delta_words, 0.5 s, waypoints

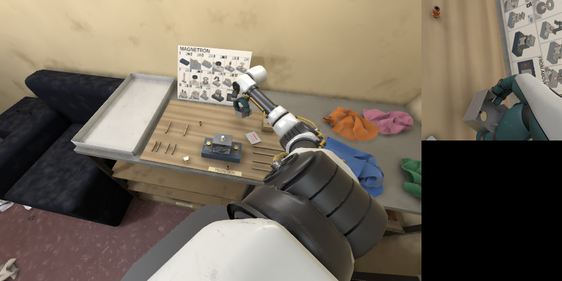R 168 582 618, 30 93 -20, -53 33 78, 49, tips 15 14 124, 24 78 125, 6 78 125, -10 42 56, -22 42 51. Base. Head -41 53. Camera 677, 0 80 60, 100 0 0

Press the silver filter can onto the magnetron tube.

R left 33 up 25 near 39 tipnear 4 ccw 33 tipleft 4 close 15t501521496i499488498m499489497r500500500l500500500 E500500
